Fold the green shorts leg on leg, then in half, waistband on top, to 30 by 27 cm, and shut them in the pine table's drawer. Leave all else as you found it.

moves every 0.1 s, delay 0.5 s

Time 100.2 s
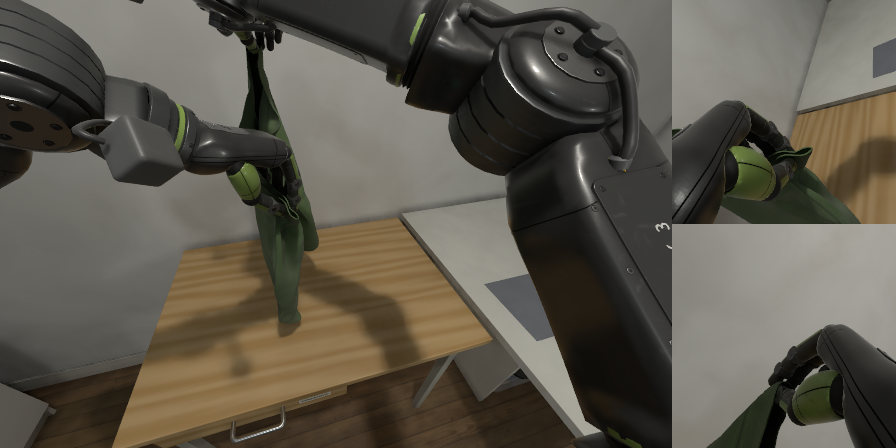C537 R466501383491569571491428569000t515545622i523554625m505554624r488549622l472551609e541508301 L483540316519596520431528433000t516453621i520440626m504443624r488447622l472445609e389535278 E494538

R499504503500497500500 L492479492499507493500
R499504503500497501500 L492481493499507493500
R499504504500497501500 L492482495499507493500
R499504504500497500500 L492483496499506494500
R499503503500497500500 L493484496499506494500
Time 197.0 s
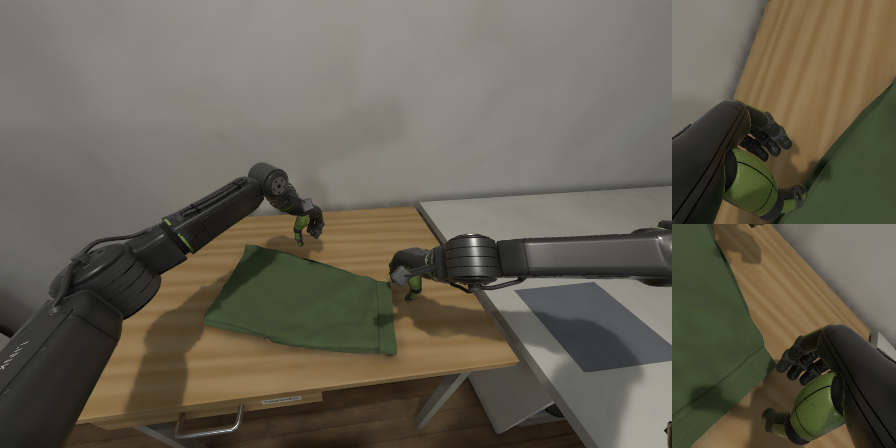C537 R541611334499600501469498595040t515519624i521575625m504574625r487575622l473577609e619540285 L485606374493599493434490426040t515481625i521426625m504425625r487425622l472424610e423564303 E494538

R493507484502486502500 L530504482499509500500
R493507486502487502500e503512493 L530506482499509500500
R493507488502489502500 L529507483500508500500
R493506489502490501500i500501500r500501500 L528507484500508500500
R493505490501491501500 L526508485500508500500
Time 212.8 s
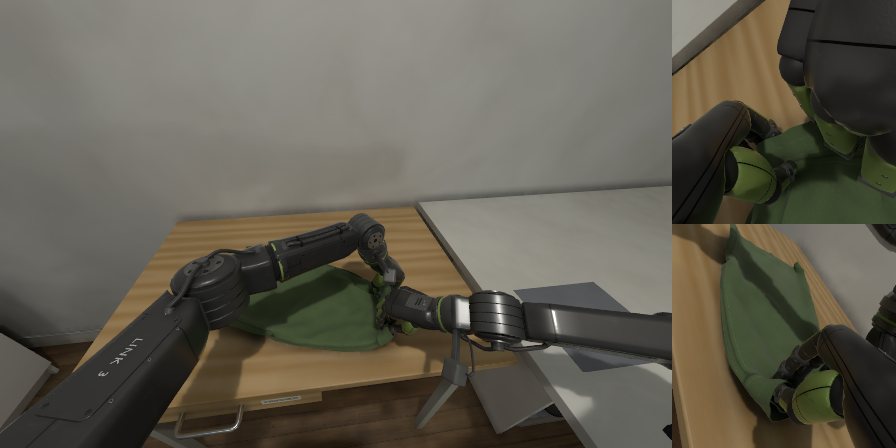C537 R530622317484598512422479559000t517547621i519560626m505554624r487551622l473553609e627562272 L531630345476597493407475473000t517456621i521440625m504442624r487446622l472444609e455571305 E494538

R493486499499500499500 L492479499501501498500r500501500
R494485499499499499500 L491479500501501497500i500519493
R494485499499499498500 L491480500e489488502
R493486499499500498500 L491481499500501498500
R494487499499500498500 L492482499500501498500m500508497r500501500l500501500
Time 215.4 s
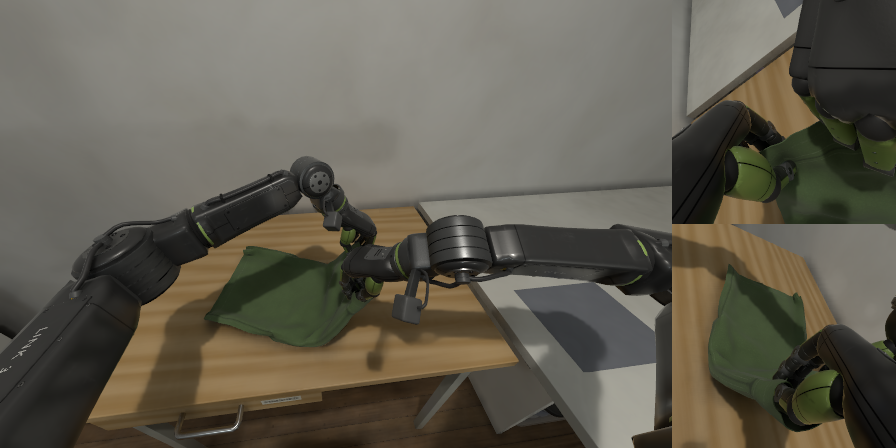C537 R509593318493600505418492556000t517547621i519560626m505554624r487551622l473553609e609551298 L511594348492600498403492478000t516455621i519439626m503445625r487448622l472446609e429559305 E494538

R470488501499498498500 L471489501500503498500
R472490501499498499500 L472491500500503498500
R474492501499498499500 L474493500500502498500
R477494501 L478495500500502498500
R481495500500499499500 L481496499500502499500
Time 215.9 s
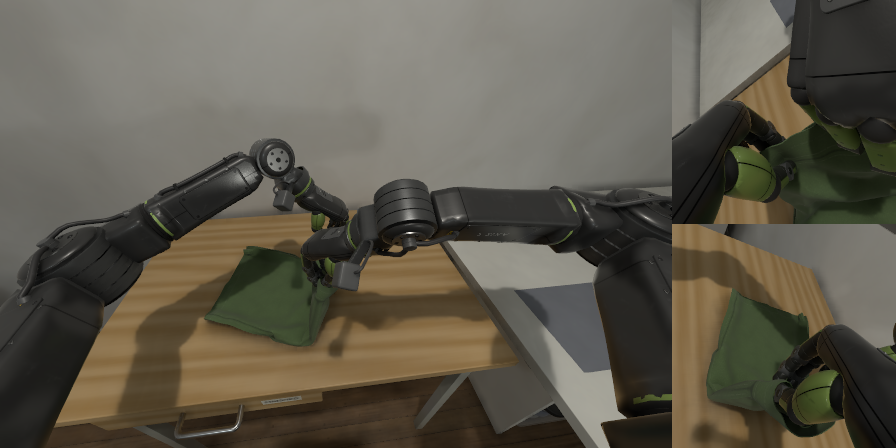C537 R493585320497600502415497552000t517547621i519560626m505554624r487551622l473553609e592545309 L496586350497600500401497485000t516455621i519439626m503445625r487448622l472446609e418557302 E494538

R490497499 L489497499
R497498499
L501499499
hold
R501499499
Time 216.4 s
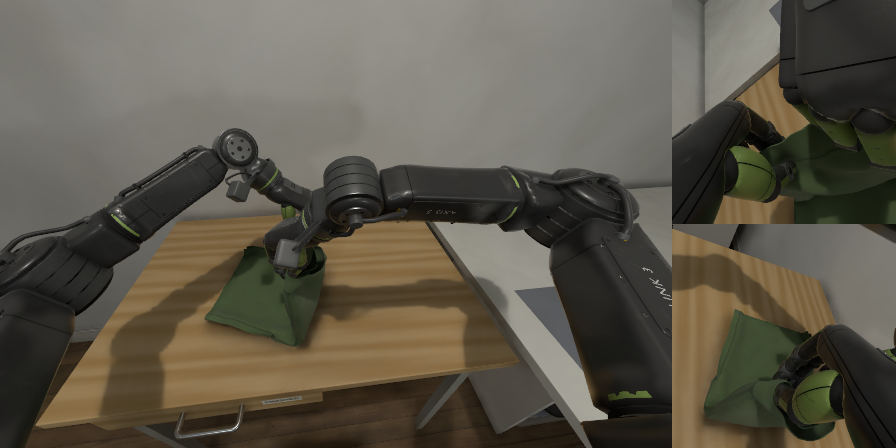C537 R480582321500600500413500550000t517547621i519560626m505554624r487551622l473553609e578541314 L483583350500600500401500489000t516455621i519439626m503445625r487448622l472446609e411558298 E494538

hold
R501499499
R502499499 L501499499
hold
hold
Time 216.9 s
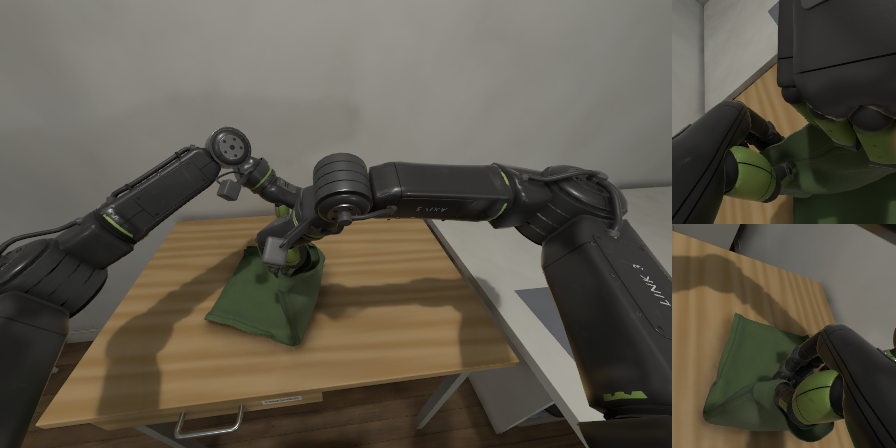C537 R479581321500600500413500550000t517547621i519560626m505554624r487551622l473553609e577541314 L482583350500600500401500489000t516455621i519439626m503445625r487448622l472446609e410558298 E494538

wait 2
R491502499499500499500 L492501499501501499500
R481505499 L482504500501501498500
R474507499499499499500 L475507500500502497500
R472509499500499499500 L472508500500502497500
R470512500500500498500e467500504 L471511501500502496500
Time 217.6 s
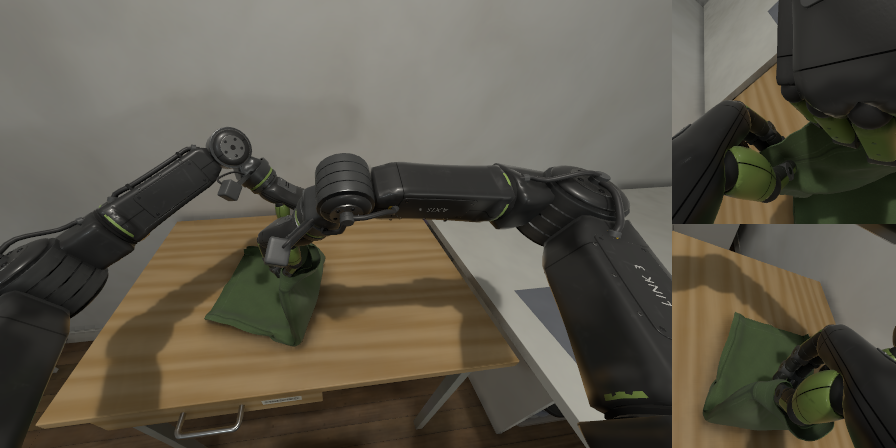C537 R480581321500600500413500550000t517547621i519560626m505554624r487551622l473553609e577541314 L482583350500600500401500489000t516455621i519439626m503445625r487448622l472446609e410558298 E494538

R469514500499500498500 L470514501500503496500e485510488
R468517500 L469517500500503496500e486509489
R469520500499499499500 L469518501500503496500
R471521500499499498500 L472521501500503496500
R473523500 L474522501501503496500r500501500
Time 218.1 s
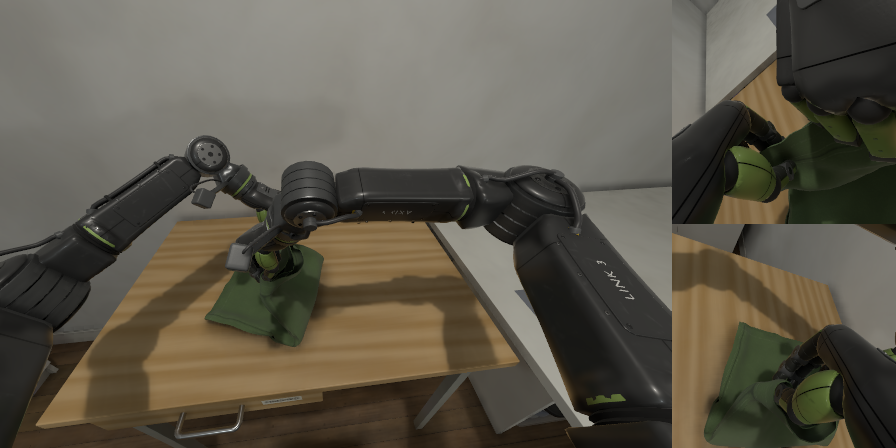C537 R467586321503600499413503549000t517547621i519560626m505554624r487551622l473553609e563542317 L470587351506600500400506492000t516455621i518439626m503445625r487448622l472446609e403563293 E494538

R476526500500500499500 L477525501500502496500
R478527500 L479526501500502497500
R480528500500500499500 L481528501500502498500
R483529500 L484528501500502498500
R486528500499500500500e482529495 L487527500500502498500
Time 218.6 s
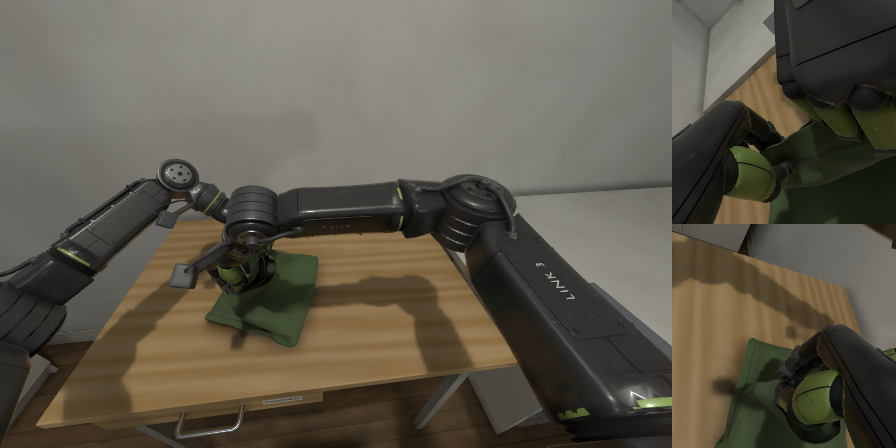C537 R450598322507600497413508548000t517547621i519560626m505554624r487551622l473553609e546547317 L454598352514599500401514498000t516455621i518439626m503444625r487448622l472446609e397569287 E494538

R489526501499500500500e487529495 L489525500
R492524501e488521495 L492523500500501499500
R494520500e489513496 L494519500500501499500
R497511499e492509497 L497510500
R500503499
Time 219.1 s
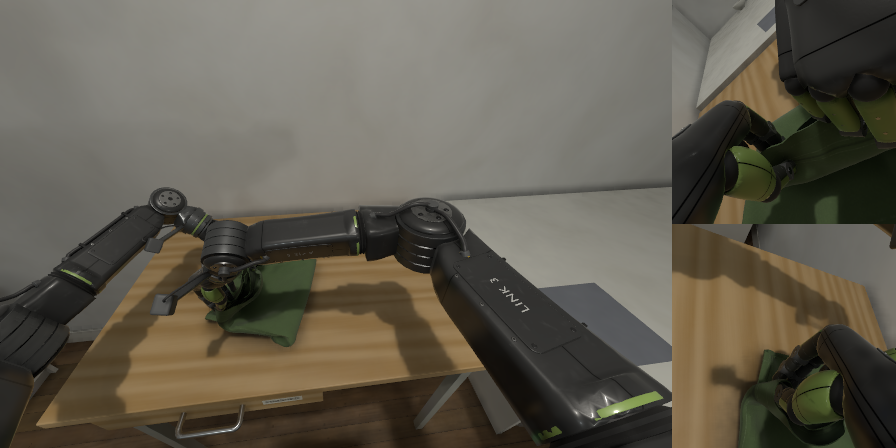C537 R440614322509600495413510548000t517547621i519560626m505554624r487551622l473553609e534557315 L445614353519598499402519502000t516454621i518439626m503444625r487449622l472446609e397576285 E494538

R501498499500500500500
hold
L501499499
hold
hold
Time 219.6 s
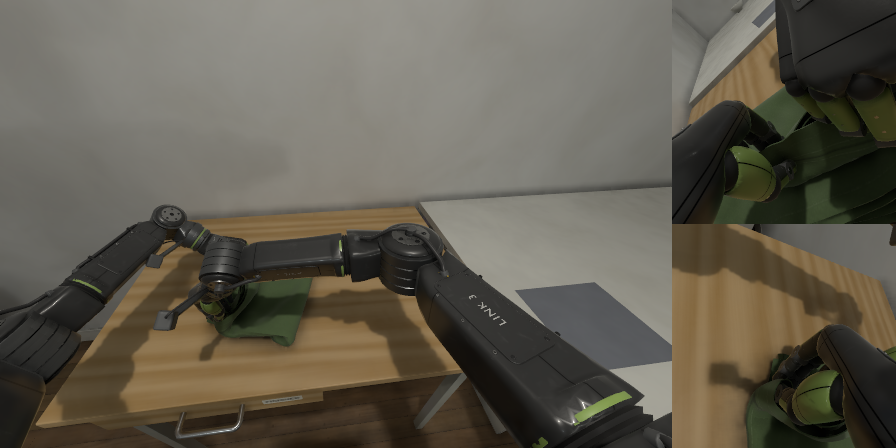C537 R437622323509599495413510547000t517547621i519560626m505554624r487551622l473553609e531564313 L441622354521598499402521503000t516454621i518439626m503444625r487449622l472446609e399579285 E494538

L502499499
hold
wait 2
R499497502 L501497502500501500500
R498495505 L501495505500502500500
R497496506 L501496507501503500500
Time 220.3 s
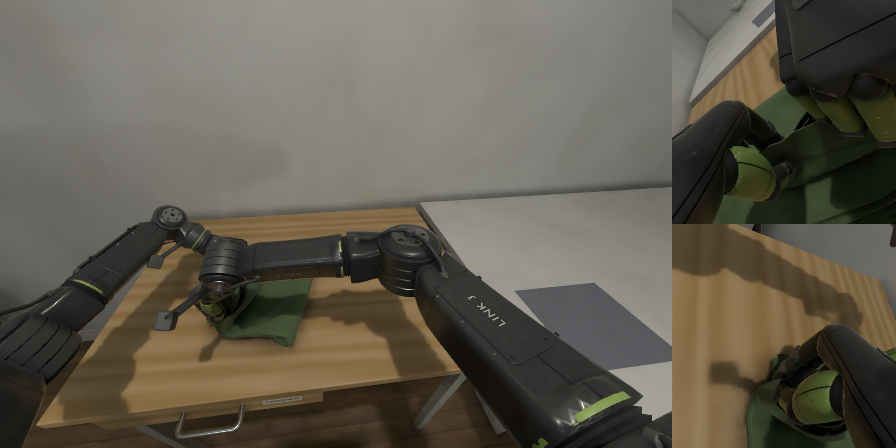C537 R437622323509599495413511547000t517547621i519560626m505554624r487551622l473553609e530564313 L442622354521598499402521503000t516454621i518439626m503444625r487449622l472446609e399579285 E494538

R498497507 L502498507501503500500
R499500506 L502501506500502500500
R500503506 L503503505
R501506505 L503506503500501500500
R501506503 L503506502
R500504502t501513494i501484494m500497498r500502500l500502500 L501504501t501486494i502516495m501505498r500498500l500499500
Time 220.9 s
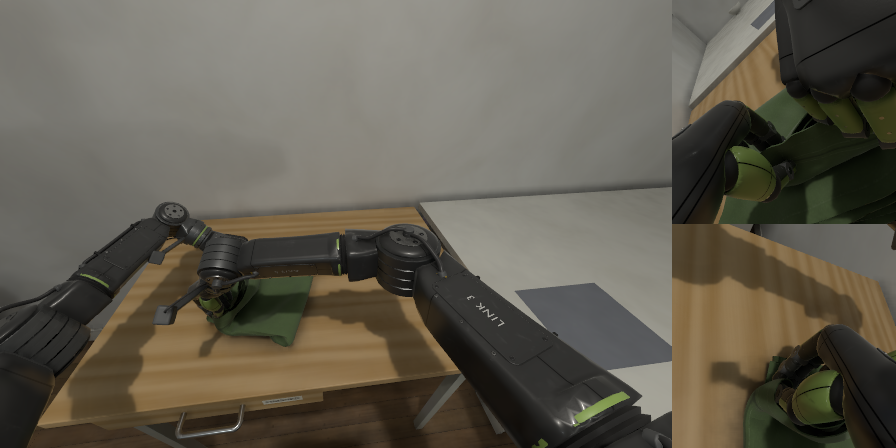C537 R435621325509599495413511547000t517547621i519560626m505554624r487551622l473553609e529563313 L442621356521598499402521506000t516454621i518439626m503444625r487449622l472446609e402578288 E494538

R499501501t499497500i501494497m500503500r500508500l500508500 L500501500t500502500i502507497m501498499r500493500l500494500
R499499500t498486503i501501499m499507501r500510500l500511500 L498499499t498512503i502500499m500495500r500490500l500493500
R499499500t497484503i500502499m499508501r500510500l500507500 L498499499t497515503i500499499m500494500l500493500
R499499501t498482503i501506500m500508501r500508500l500507500 L498499499t497516502i500495500m500492501r500492500l500493500
R498499501t499485501i500506500m500506500r500506500l500506500 L499499499t499510501i500495500r500494500l500493500
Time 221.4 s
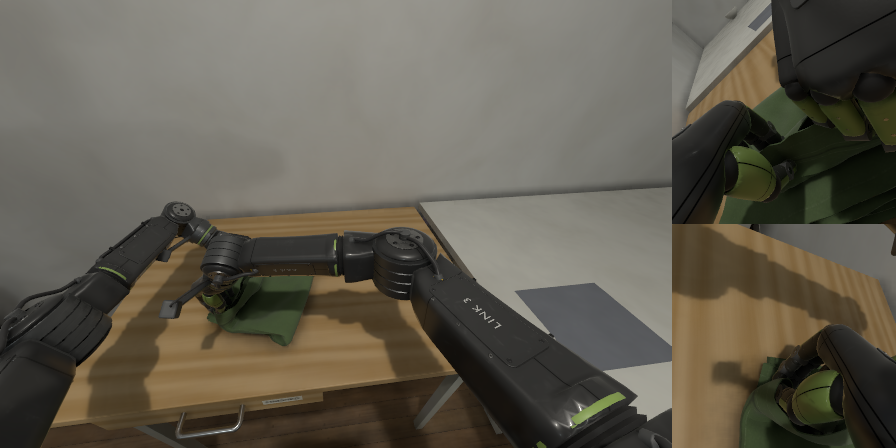C537 R435624328509599495413511547000t517547621i519560626m505554624r487551622l473553609e528565312 L442624359521598498403521508000t516454621i518439626m503444625r487449622l472446609e406578291 E494538

R498498500t499488500m500504500r500505500l500506500 L499498499t500505500i500495500m500494500r500495500l500494500
R499498500t500489500i500505500m500505500r500505500l500506500 L498498499t501503500i500495500m500494500r500495500l500494500
R499498501t500498500 L498498499
R499499501t501503500 L498499499m500498500l500497500
Rr500497500l500497500 Lt500501500
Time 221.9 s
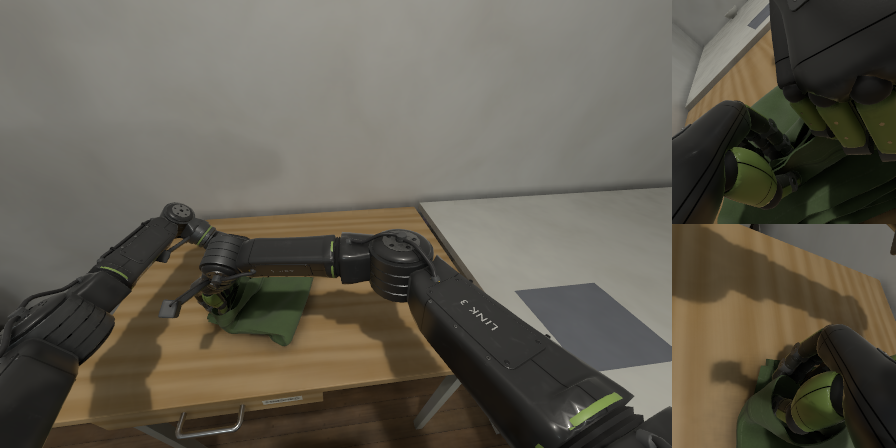C537 R434624329509599495413511548019t515530624i521563625m504563625r487563622l473564609e527565312 L441624359521598498403521508019t514471624i521437625m504437625r487437622l472436609e407578291 E494538

Rt501508499i500497500m500498500r500494500l500494500
Rt501511498i500495499m500497499
Rt501512498i500494499m500496500
Rt500507499r500498500l500498500
Rt499500500i500499500r500498500l500498500
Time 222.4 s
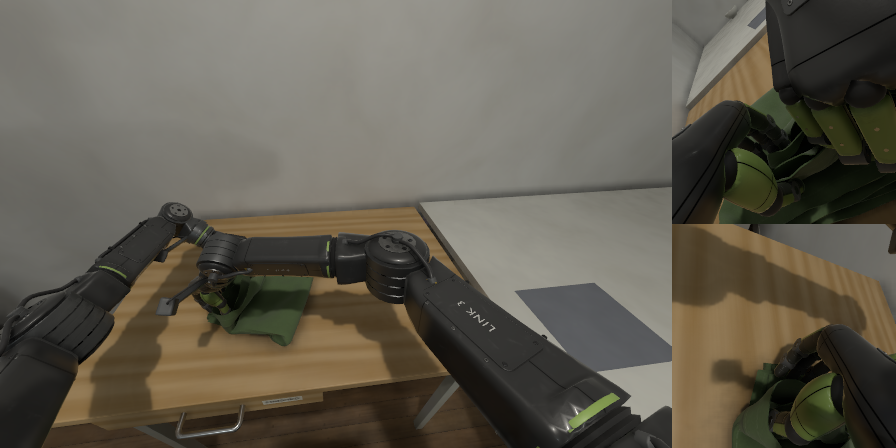C537 R432624330509599495413511547032t515522624i521569625m504569625r487569622l473571609e525565311 L440624359521598499403521508029t515475624i521431625m504431625r487431622l473429609e407578292 E494538

Ri500500501m500498500r500497500l500497500
Rt500496501r500497500l500497500
Rt500497501m500499500
Rr500498500l500498500
Rt500498501
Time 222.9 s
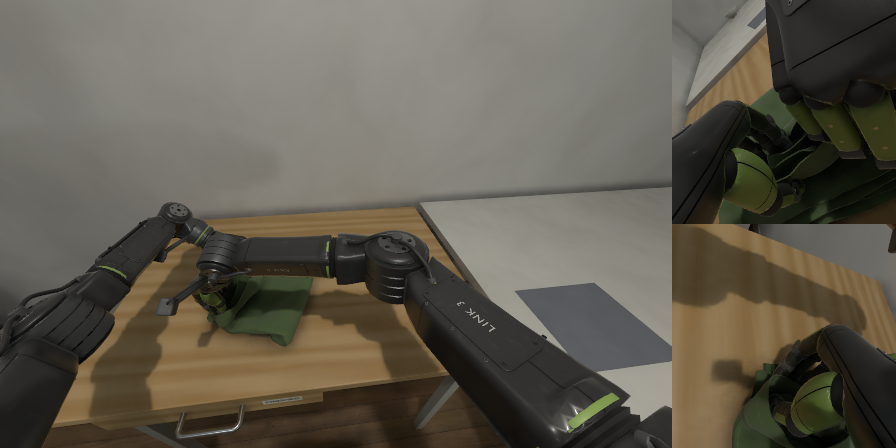C537 R432624330509599495413511547014t516535622i521563624m504565625r487562622l473564609e525565311 L440624359521598498403521508029t515475624i521431625m504431625r487431622l473429609e407578292 E494538

hold
R496496500 L496496499
R487491501m500499500r500499500l500499500 L488493500
R483484501501501500500t500499500m500500501r500501500l500501500 L480488502t500501500i500499500r500499500l500499500
R486478500501501501500t500497500i500503500m500503500r500505500l500505500 L476483503500498500500
R492471500502502503500t500494500i500507500m500507500r500508500l500508500 L476477502500495499500t500502500i500498500m500498500r500497500l500498500
R498463499503504505500t500493500i500508500m500508500r501509500l500509500 L477471502500490498500t500502500i500498500l500498500
R503461498503504505500t500493500i500508500m500507500r500509500l500510500 L475467500500487498500t500504500i500497500m500496500r500497500l500497500
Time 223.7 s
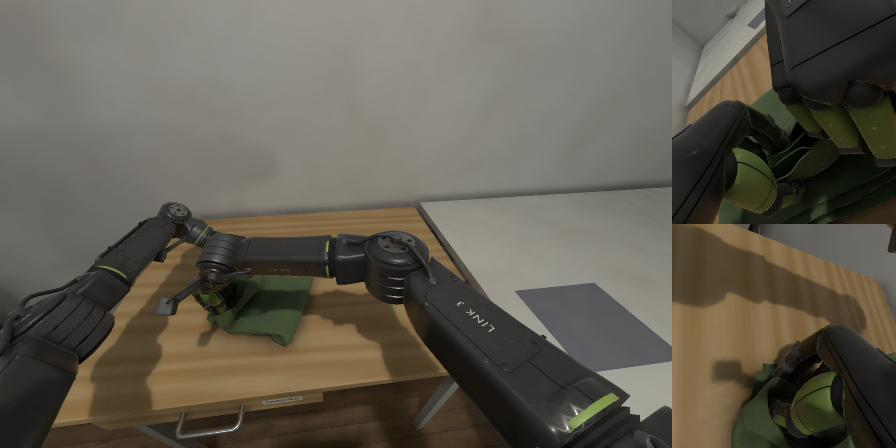C537 R431623330509599495413511548019t515529624i521563625m504563625r487559622l473561609e522565310 L438624359521598498403521508029t515475624i521431625m504431625r487431622l473429609e407576292 E494538

R507465496503503504500r500508500l500508500 L473468497501485497500t500503500e472491482
R513470493502503504500t500496500i500504500m500504500r500508500l500507500 L470472493501484497500t500504500i500496500m500496500r500497500l500496500
R521472488502503504500r500505500 L469474488501484497500
R530475485502502503500t500497500i500503500m500504500r500504500l500504500 L470475483501484497500t500504500i500496500m500497500r501496500l500496500
R536478482502502503500 L471478478501485497500
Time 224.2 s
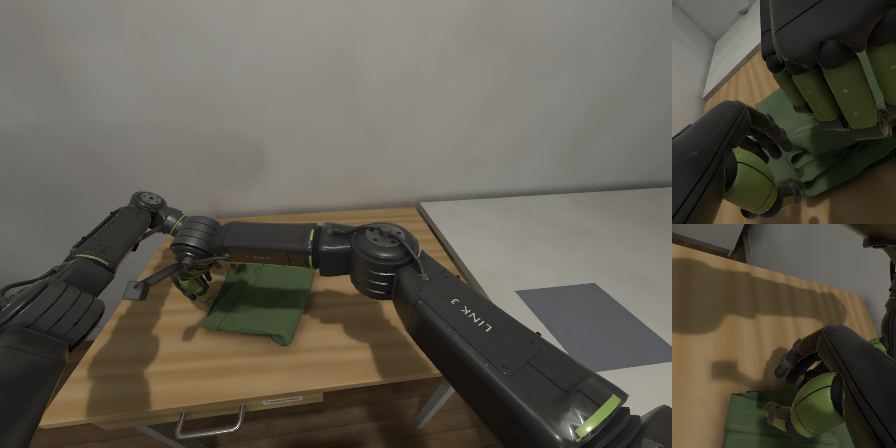C537 R425609331504600498415505552032t515523624i521570625m504570625r488567622l473569609e521556310 L425613361524597501403524498033t515477624i521429625m504429625r487428622l473427609e402570290 E494538

R539483481502502503500t500497500i500503500m500503500r500503500l500503500e536494509 L472480476501486497500t500503500i500497500m500497500r500497500l500497500
R540487480501502502500 L474484475501487497500r500498500
R538492481501501501500t500497500i500502500m500502500r500502500l500502500 L477487475501489497500t500502500i500498500m500498500r500498500l500498500
R535495482501501501500 L480490477501490498500r500498500
R526497487500501501500r500501500 L486493483501493499500
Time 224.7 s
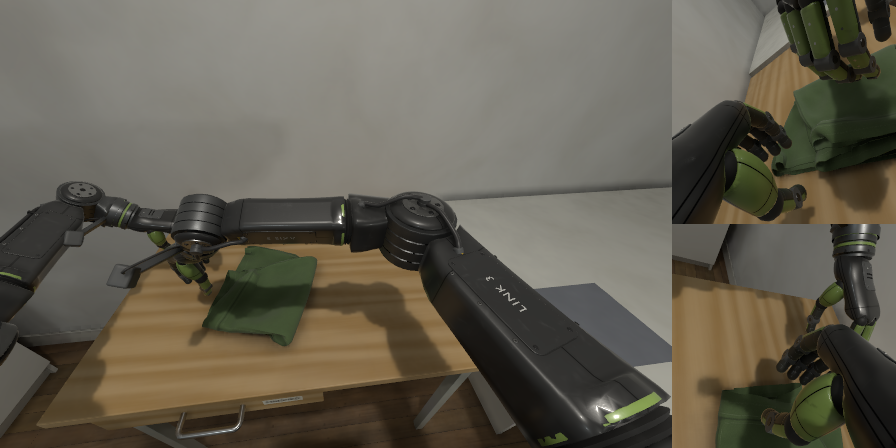C537 R435594326497600503417496556043t515518624i521576625m504576625r488577622l473578610e537548315 L409599356527596510409529470043t515482624i521424625m504424625r487424622l473421609e384569273 E494538

R513499494
R504500498 L500499498
hold
hold
E494502
